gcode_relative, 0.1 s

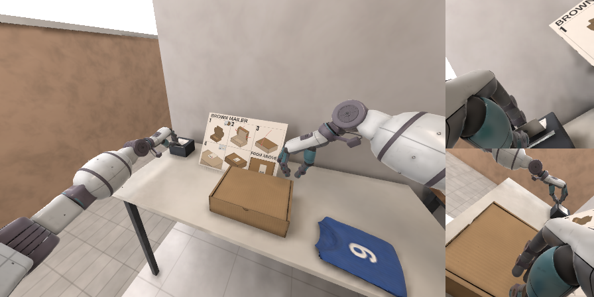R 793 -78 170, 0 1 -100, 11 99 1, 13, tips 21 41 153, 30 74 155, 6 75 154. L 999 547 104, 71 -6 -70, -70 6 -71, 0, tips 22 -49 152, 30 -65 155, 6 -67 154. Base. Head 17 29. Camera 242 26 549, 84 25 -49, 29 -96 0

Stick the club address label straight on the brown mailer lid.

T1 G91 G1 X0.0 Y0.0 Z0.0 A0.0 B0.0 C0.0 S12.6
T2 G91 G1 X2.6 Y0.3 Z15.7
